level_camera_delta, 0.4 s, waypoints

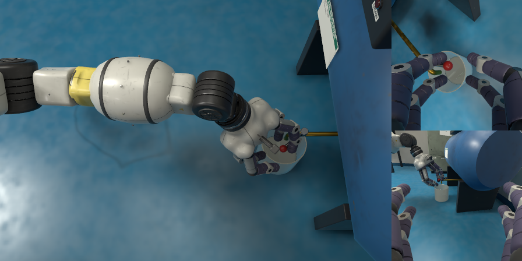R 209 787 -260, 25 7 97, 97 -9 -24, 202, tips 29 -117 235, 29 116 235, -29 116 235, -29 -116 235. L 185 941 301, 52 85 -10, -67 34 -66, 44, tips 29 35 235, 29 -34 234, -29 -35 235, -29 35 235. Camera 1143, -4 93 36, 100 4 0

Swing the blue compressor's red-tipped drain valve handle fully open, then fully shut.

R500500501500500500500 L485505545518527500501t500500500i500499500m500500500r500500500
